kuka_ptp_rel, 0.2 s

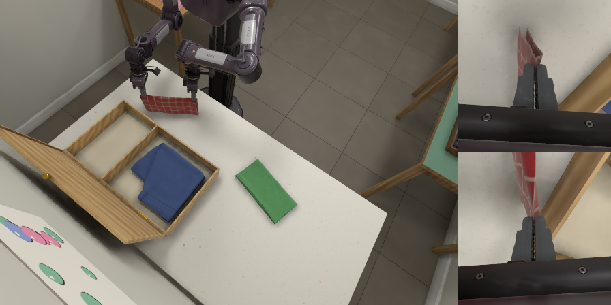R joints 5 -6 -17 98 -3 -92 75, 494 -57 152, 18 13 -98, 80 56 22, 2. L joints 72 36 -104 118 -82 -36 120, 353 143 151, 18 13 -97, 80 56 22, 2. Torso joints 862. Base. Camera 937 681 1208, -39 -19 -90, -59 80 9

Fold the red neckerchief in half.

R: PTP_REL {A1 1.88, A2 -2.05, A3 1.36, A4 -3.70, A5 -1.97, A6 2.01, A7 -3.08}
R: GRIP(0.0)
L: PTP_REL {A1 2.58, A2 -1.26, A3 -4.02, A4 -0.40, A5 1.99, A6 0.50, A7 4.53}
L: GRIP(3.4)
